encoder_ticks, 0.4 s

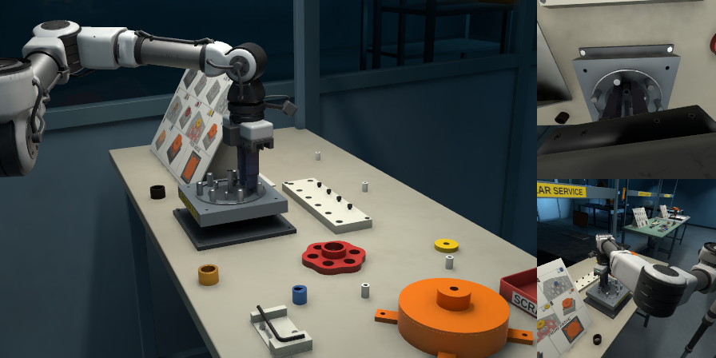R joints -74 103 90 114 -102 -86 -49, 669 125 83, -1 1 -100, 16 -99 -1, 17. Torso joints 622. Base. Camera 266 -966 490, 36 87 -33, 92 -39 -3
1212,3220,3074,3343,888,1075,1489,17,622,0,0,2048

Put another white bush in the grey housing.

1210,3228,3058,3339,875,1063,1491,26,622,0,0,2048
